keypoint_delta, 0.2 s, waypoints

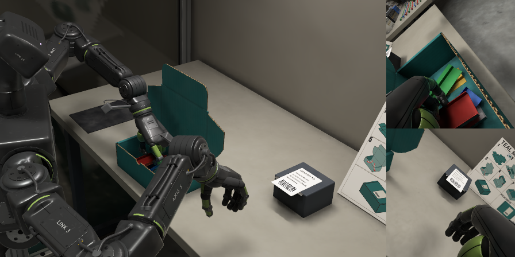R 63 807 1029, -1 100 0, 77 1 64, 37, tips 15 21 124, 21 73 125, 4 73 125, -13 73 122, -27 75 109. L -118 933 1403, 0 100 0, -61 0 79, 22, tips 15 -21 107, 17 -71 107, 7 -45 63, -10 -42 56, -22 -41 51. Base. Camera 960, 0 50 86, 100 -1 0

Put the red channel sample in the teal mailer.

R500500500503500503496500497t500499500i500500500m501500500r500500500l500500500 L500511500510500488491500511t501496498i500505498m500500500r500500500l500500500 B500500500
